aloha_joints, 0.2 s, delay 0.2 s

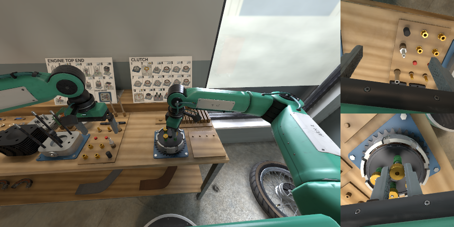R joints 88 28 -85 112 -91 95 -160, 498 -55 111, 0 -1 -100, -90 44 0, 24. L joints 113 58 -99 125 106 -92 65, 452 250 201, 1 0 -100, 2 100 0, 110. Torso joints 553. Base. Camera 139 -5 545, 76 -5 -65, -7 -100 0
[1.974, 1.018, -1.722, 2.186, 1.843, -1.602, 1.140, 1.00, 1.530, 0.487, -1.483, 1.949, -1.585, 1.652, -2.794, 0.21, 0.553, 0.000, 0.000, 0.000]

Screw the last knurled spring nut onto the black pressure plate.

[1.974, 1.018, -1.722, 2.186, 1.843, -1.602, 1.140, 1.00, 1.523, 0.487, -1.487, 1.949, -1.592, 1.649, -2.888, 0.09, 0.553, 0.000, 0.000, 0.000]
